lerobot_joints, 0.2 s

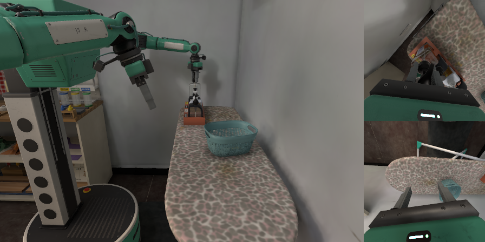R joints 65 73 -64 136 72 -83 47, 461 -297 1005, 33 8 -94, -25 97 0, 71. L joints 78 67 -85 77 87 -83 -135, 613 567 921, 0 0 -100, 57 -82 0, 32. Torso joints 649. Base. Camera 579 -910 1170, -4 94 -35, 100 4 -1
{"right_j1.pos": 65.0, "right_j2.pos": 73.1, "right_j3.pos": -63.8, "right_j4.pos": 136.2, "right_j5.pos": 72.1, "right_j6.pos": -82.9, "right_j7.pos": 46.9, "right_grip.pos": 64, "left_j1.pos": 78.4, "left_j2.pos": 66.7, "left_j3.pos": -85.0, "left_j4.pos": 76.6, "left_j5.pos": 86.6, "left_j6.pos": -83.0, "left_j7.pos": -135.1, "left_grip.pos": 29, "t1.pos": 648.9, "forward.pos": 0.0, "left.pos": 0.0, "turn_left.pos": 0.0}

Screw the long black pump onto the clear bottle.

{"right_j1.pos": 65.0, "right_j2.pos": 73.2, "right_j3.pos": -63.8, "right_j4.pos": 136.2, "right_j5.pos": 72.2, "right_j6.pos": -82.9, "right_j7.pos": 46.9, "right_grip.pos": 64, "left_j1.pos": 77.9, "left_j2.pos": 66.7, "left_j3.pos": -84.2, "left_j4.pos": 76.5, "left_j5.pos": 86.9, "left_j6.pos": -83.6, "left_j7.pos": -154.7, "left_grip.pos": 20, "t1.pos": 648.7, "forward.pos": 0.0, "left.pos": 0.1, "turn_left.pos": 0.0}
